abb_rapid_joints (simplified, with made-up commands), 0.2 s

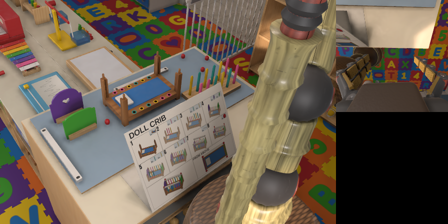R joints 52 13 26 102 0 39 -62, 345 -410 193, -1 0 -100, 17 -99 0, 131. Torso joints 231. Base. Camera -199 460 1037, 58 -42 -70, -54 -84 5
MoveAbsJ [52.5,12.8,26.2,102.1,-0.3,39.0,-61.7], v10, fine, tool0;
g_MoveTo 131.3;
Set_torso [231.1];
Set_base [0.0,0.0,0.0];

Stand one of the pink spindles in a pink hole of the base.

MoveAbsJ [49.3,13.1,25.8,101.2,-0.4,39.6,-67.5], v200, fine, tool0;
g_MoveTo 91.9;
